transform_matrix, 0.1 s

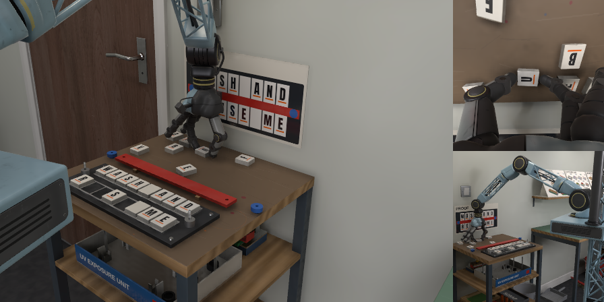R 866 19 23, 0 0 -100, 37 93 0, 45, tips 0 -36 175, 30 125 157, 0 33 178, -30 123 159. Base. Camera -215 -483 524, 85 34 -40, 38 -92 2
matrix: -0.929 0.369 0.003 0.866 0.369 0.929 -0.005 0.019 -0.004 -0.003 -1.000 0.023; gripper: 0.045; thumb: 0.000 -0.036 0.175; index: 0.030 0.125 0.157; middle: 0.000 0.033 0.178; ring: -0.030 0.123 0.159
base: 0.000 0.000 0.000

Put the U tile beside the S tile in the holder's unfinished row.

matrix: -0.929 0.369 0.002 0.866 0.369 0.929 -0.007 0.018 -0.004 -0.006 -1.000 0.022; gripper: 0.039; thumb: 0.000 -0.033 0.175; index: 0.030 0.125 0.156; middle: 0.000 0.030 0.178; ring: -0.030 0.126 0.156
